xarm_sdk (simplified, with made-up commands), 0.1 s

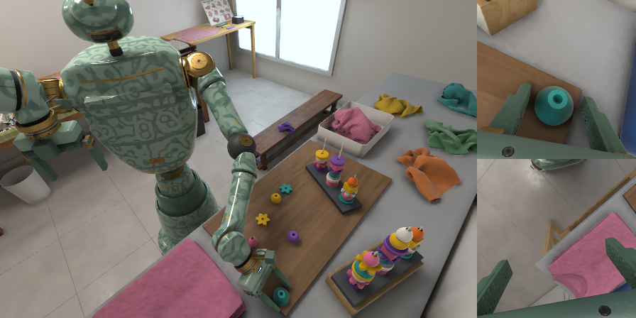R 398 -106 369, 0 0 -100, 0 100 0, 110. L 686 321 30, 54 51 -67, 70 -72 1, 59. Base. Camera 867 227 733, -72 10 -68, 22 97 -9
right.set_servo_cartesian([398.0, -106.2, 369.5, -179.9, -0.2, -180.0])
right.set_gripper_position(850)
left.set_servo_cartesian([686.3, 321.5, 30.0, 179.4, -47.8, 44.5])
left.set_gripper_position(456)
base.move(0.0, 0.0, 0.0)

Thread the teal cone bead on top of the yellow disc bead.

left.set_servo_cartesian([686.8, 321.6, 30.4, 178.7, -47.7, 45.0])
left.set_gripper_position(240)
base.move(0.0, 0.2, 0.0)
